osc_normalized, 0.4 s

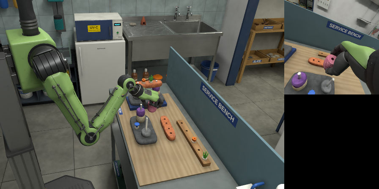R 522 -228 1064, 25 13 -96, 86 -49 15, 41, tips 16 18 124, 24 74 125, 7 73 125, -10 43 56. Base. Camera -60 -1029 1767, 46 71 -54, 85 -52 4

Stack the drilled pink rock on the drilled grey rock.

[-0.061, -0.027, -0.016, -0.002, 0.000, -0.031, 0.44, 0.000, 0.000, 0.000, 0.000, 0.000, 0.000, 0.000, 0.000, 0.000, 0.000, 0.000, 0.000, 0.000, 0.000, 0.000]
